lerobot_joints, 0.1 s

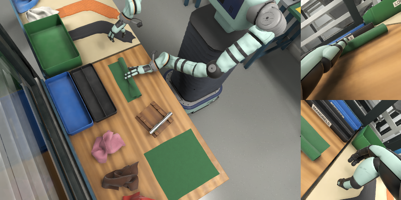R joints 60 52 -64 93 61 -73 82, 574 -202 907, 0 -1 -100, 100 0 0, 46, tips 13 10 104, 17 69 105, 4 69 105. L joints 50 12 -77 62 -11 -59 137, 562 -26 771, 46 -28 -84, -89 -14 -44, 26, tips 47 -87 63, 22 -120 82, 4 -132 81. Torso joints 293. Base. Camera 900 562 1938, -27 -31 -91, -87 49 8
{"right_j1.pos": 60.1, "right_j2.pos": 51.8, "right_j3.pos": -63.9, "right_j4.pos": 92.9, "right_j5.pos": 61.0, "right_j6.pos": -72.9, "right_j7.pos": 82.2, "right_grip.pos": 57, "right_thumb_x.pos": 12.9, "right_thumb_y.pos": 10.4, "right_thumb_z.pos": 104.4, "right_index_x.pos": 17.4, "right_index_y.pos": 69.1, "right_index_z.pos": 105.5, "right_middle_x.pos": 3.7, "right_middle_y.pos": 68.8, "right_middle_z.pos": 105.3, "left_j1.pos": 49.7, "left_j2.pos": 12.4, "left_j3.pos": -77.5, "left_j4.pos": 62.3, "left_j5.pos": -10.5, "left_j6.pos": -59.4, "left_j7.pos": 137.3, "left_grip.pos": 33, "left_thumb_x.pos": 46.8, "left_thumb_y.pos": -87.1, "left_thumb_z.pos": 62.8, "left_index_x.pos": 22.2, "left_index_y.pos": -119.6, "left_index_z.pos": 82.0, "left_middle_x.pos": 4.2, "left_middle_y.pos": -132.4, "left_middle_z.pos": 81.3, "t1.pos": 292.6, "forward.pos": 0.0, "left.pos": 0.0, "turn_left.pos": 0.0}

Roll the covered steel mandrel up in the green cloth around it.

{"right_j1.pos": 60.2, "right_j2.pos": 51.7, "right_j3.pos": -63.9, "right_j4.pos": 92.5, "right_j5.pos": 61.1, "right_j6.pos": -72.8, "right_j7.pos": 81.9, "right_grip.pos": 57, "right_thumb_x.pos": 13.1, "right_thumb_y.pos": 10.0, "right_thumb_z.pos": 104.5, "right_index_x.pos": 17.4, "right_index_y.pos": 68.7, "right_index_z.pos": 105.5, "right_middle_x.pos": 3.7, "right_middle_y.pos": 68.8, "right_middle_z.pos": 105.3, "left_j1.pos": 51.0, "left_j2.pos": 11.1, "left_j3.pos": -77.6, "left_j4.pos": 58.1, "left_j5.pos": -10.3, "left_j6.pos": -56.0, "left_j7.pos": 137.2, "left_grip.pos": 13, "left_thumb_x.pos": 46.0, "left_thumb_y.pos": -87.2, "left_thumb_z.pos": 62.8, "left_index_x.pos": 22.7, "left_index_y.pos": -119.8, "left_index_z.pos": 82.1, "left_middle_x.pos": 1.2, "left_middle_y.pos": -122.4, "left_middle_z.pos": 92.3, "t1.pos": 292.2, "forward.pos": 0.1, "left.pos": -0.1, "turn_left.pos": 0.0}
